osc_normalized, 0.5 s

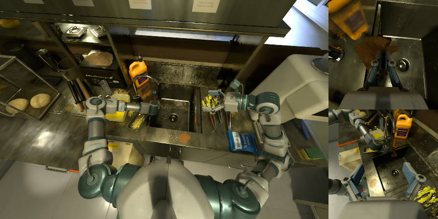R 412 -151 1232, 30 83 -47, 94 -34 -1, 96. L 601 145 905, 75 4 -66, 6 -100 0, 5. Base. Camera 72 8 1667, 51 7 -86, 13 -99 0

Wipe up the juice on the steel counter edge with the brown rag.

[0.000, 0.000, 0.000, 0.000, 0.000, 0.000, -1.00, -0.410, -0.416, 0.100, 0.007, 0.068, -0.543, 0.86, 0.000, 0.000, 0.000]
